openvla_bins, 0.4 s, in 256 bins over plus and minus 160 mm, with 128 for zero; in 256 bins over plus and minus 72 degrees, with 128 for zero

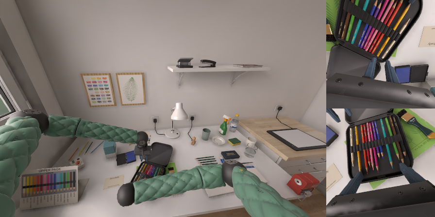R -125 491 690, 17 51 84, 95 13 -27, 104. L -137 370 831, 0 87 50, -100 -1 2, 26. Base. Camera 791, 0 -90 -43

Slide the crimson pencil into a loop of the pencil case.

128 128 128 128 128 128 241 95 97 201 124 83 105 59 128 128 128
